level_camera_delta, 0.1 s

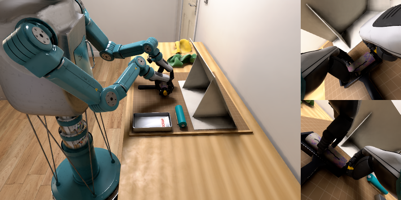R 80 598 893, 21 98 0, 98 -21 3, 11, tips 16 34 123, 20 58 124, 4 62 125. L 78 594 988, -14 99 -8, -99 -14 -4, 29, tips 15 -24 124, 22 -67 125, 4 -68 125. Camera 638, 0 59 81, 100 0 0

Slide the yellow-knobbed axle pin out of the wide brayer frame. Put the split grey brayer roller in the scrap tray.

R500501506500500500489t500514495i500495498m500493497 L499501514500500500485t503468488i499521493m500511496
